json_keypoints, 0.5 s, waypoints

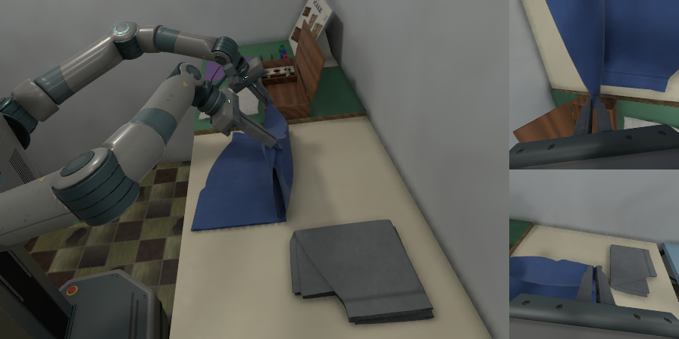R 796 -74 268, 69 -9 -72, -13 -99 0, 9. L 875 325 152, 51 10 -86, -86 12 -50, 8. Base. Camera 663 -821 810, 9 76 -64, 98 -19 -10
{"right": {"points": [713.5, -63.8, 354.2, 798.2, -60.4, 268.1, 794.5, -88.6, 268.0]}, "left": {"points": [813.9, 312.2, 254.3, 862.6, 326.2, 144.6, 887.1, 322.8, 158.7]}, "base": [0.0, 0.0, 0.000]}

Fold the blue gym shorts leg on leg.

{"right": {"points": [648.4, -54.4, 310.9, 739.8, -54.7, 232.2, 736.6, -78.9, 232.3]}, "left": {"points": [772.7, 319.1, 233.1, 831.2, 331.8, 128.4, 851.0, 329.1, 141.9]}, "base": [0.0, 0.1, 0.000]}
